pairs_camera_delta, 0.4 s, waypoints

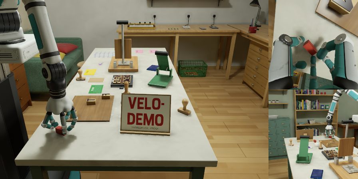R -295 160 941, 0 92 40, 88 19 -44, 49, tips 0 -53 146, 25 -8 109, 13 18 146, -13 18 146, -25 -8 108. Base. Camera 558, 0 -91 -40

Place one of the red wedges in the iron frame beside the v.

position x=+0 y=+0 z=+0 grip=-29 thumb thumb_x=+0 thumb_y=+13 thumb_z=+0 index index_x=+0 index_y=+1 index_z=+0 middle middle_x=-5 middle_y=-7 middle_z=+0 ring ring_x=+5 ring_y=-7 ring_z=+0 little little_x=+0 little_y=+0 little_z=+0 | base forward=+0 left=+0 turn_left=+0.0
